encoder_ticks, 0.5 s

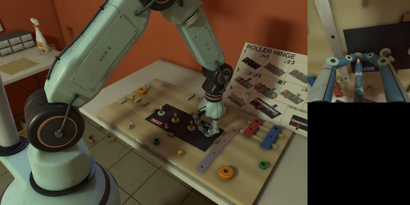R joints 22 35 106 5 33 -78, 435 -183 58, 0 0 -100, 62 79 0, 16, tips 0 -16 146, 15 8 146, -14 8 146. Torso joints 279. Base. Camera -188 -453 650, 62 54 -57, 64 -77 -4
2296,2441,3250,2106,2424,1162,16,0,-16,146,15,8,146,-14,8,146,279,0,0,2048

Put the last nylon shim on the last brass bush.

2295,2457,3249,2108,2408,1160,2,0,-9,143,3,2,140,-2,2,140,279,0,0,2048
